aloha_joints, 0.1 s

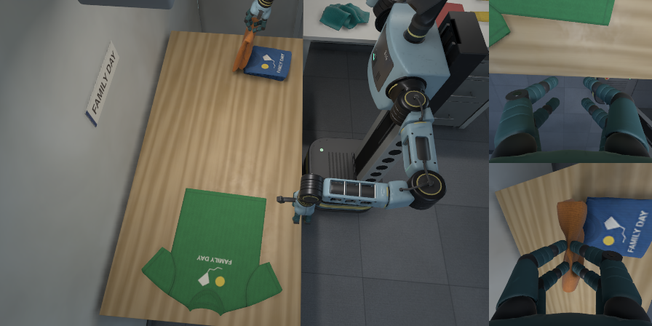R joints 104 53 -104 90 85 -74 -134, 589 -296 1008, 32 -5 -95, -94 14 -32, 0, tips 19 -11 129, 19 6 127, -19 8 128, -19 -8 129. L joints 85 95 -92 101 -91 83 -84, 380 510 929, 0 0 -100, 1 -100 0, 35, tips 19 26 131, 19 -25 131, -19 -25 131, -19 25 131. Torso joints 699. Base. Camera 549 879 2039, 3 -44 -90, -100 -7 0
[1.486, 1.663, -1.603, 1.758, -1.582, 1.449, -1.460, 0.31, 0.019, 0.026, 0.131, 0.019, -0.025, 0.131, -0.019, -0.025, 0.131, -0.019, 0.025, 0.131, 1.823, 0.928, -1.820, 1.567, 1.485, -1.290, -2.341, 0.00, 0.019, -0.011, 0.129, 0.019, 0.006, 0.127, -0.019, 0.008, 0.128, -0.019, -0.008, 0.129, 0.699, 0.000, 0.000, 0.000]

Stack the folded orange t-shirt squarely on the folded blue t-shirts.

[1.485, 1.663, -1.604, 1.759, -1.583, 1.448, -1.460, 0.32, 0.019, 0.026, 0.131, 0.019, -0.025, 0.131, -0.019, -0.025, 0.131, -0.019, 0.025, 0.131, 1.850, 1.027, -1.847, 1.751, 1.425, -1.270, -2.254, 0.00, 0.018, 0.010, 0.118, 0.019, -0.021, 0.109, -0.019, -0.021, 0.108, -0.019, 0.022, 0.108, 0.699, 0.000, 0.000, 0.000]
